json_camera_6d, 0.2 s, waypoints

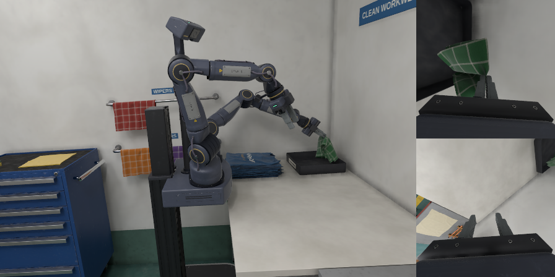R 333 -64 1085, 54 81 22, 49 -52 70, 45. L 708 -21 1697, 84 53 11, 54 -82 -19, 3. Base. Camera 1420, -7 -97 -22
{"right": {"position": [0.333, -0.064, 1.085], "rotation": [-0.681, 0.269, 0.682, 0.493, -0.520, 0.697], "gripper": 0.045}, "left": {"position": [0.708, -0.021, 1.697], "rotation": [0.014, -0.219, 0.976, 0.540, -0.819, -0.191], "gripper": 0.003}, "base": [0.000, 0.000, 0.000]}

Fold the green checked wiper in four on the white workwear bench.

{"right": {"position": [0.333, -0.064, 1.085], "rotation": [-0.681, 0.268, 0.682, 0.493, -0.520, 0.697], "gripper": 0.045}, "left": {"position": [0.726, 0.003, 1.712], "rotation": [0.014, -0.223, 0.975, 0.524, -0.829, -0.197], "gripper": 0.000}, "base": [0.000, 0.000, 0.000]}
